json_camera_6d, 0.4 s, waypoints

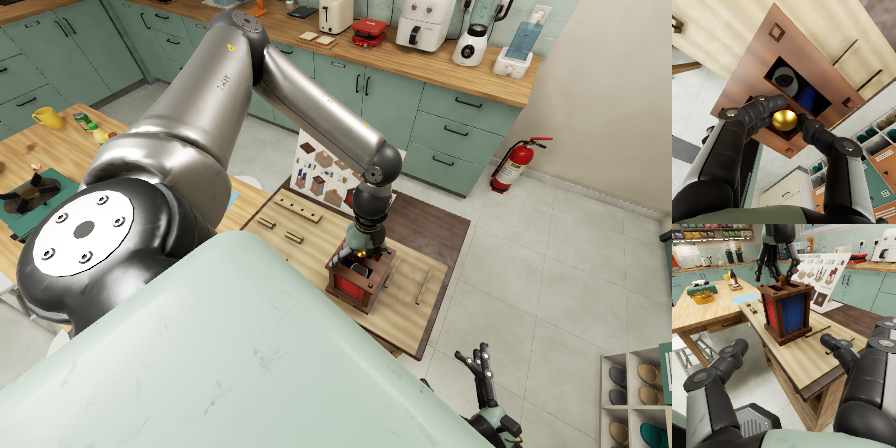R 231 317 562, -50 -63 60, 87 -42 28, 85, tips 0 -52 145, 23 100 131, 0 50 147, -23 100 131. L 71 83 705, 0 56 83, 100 -5 3, 22, tips 0 21 144, 23 -6 145, 0 -19 146, -23 -84 143. Base. Head 42 55. Camera 858, 0 -57 -82
{"right": {"position": [0.231, 0.317, 0.562], "rotation": [-0.074, -0.658, -0.750, 0.865, -0.416, 0.280], "gripper": 0.085, "thumb": [0.000, -0.052, 0.145], "index": [0.023, 0.100, 0.131], "middle": [0.000, 0.050, 0.147], "ring": [-0.023, 0.100, 0.131]}, "left": {"position": [0.071, 0.083, 0.705], "rotation": [-0.057, -0.825, 0.563, 0.998, -0.048, 0.031], "gripper": 0.022, "thumb": [0.000, 0.021, 0.144], "index": [0.023, -0.006, 0.145], "middle": [0.000, -0.019, 0.146], "ring": [-0.023, -0.084, 0.143]}, "base": [0.000, 0.000, 0.000], "head": [0.732, 0.968]}

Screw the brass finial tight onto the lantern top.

{"right": {"position": [0.231, 0.317, 0.562], "rotation": [-0.074, -0.658, -0.750, 0.865, -0.416, 0.280], "gripper": 0.085, "thumb": [0.000, -0.053, 0.145], "index": [0.023, 0.103, 0.129], "middle": [0.000, 0.050, 0.147], "ring": [-0.023, 0.103, 0.129]}, "left": {"position": [0.066, 0.080, 0.706], "rotation": [0.747, -0.551, 0.372, 0.665, 0.612, -0.428], "gripper": 0.007, "thumb": [0.000, 0.010, 0.141], "index": [0.023, 0.000, 0.143], "middle": [0.000, -0.009, 0.143], "ring": [-0.023, -0.081, 0.144]}, "base": [0.000, 0.000, 0.000], "head": [0.730, 0.969]}
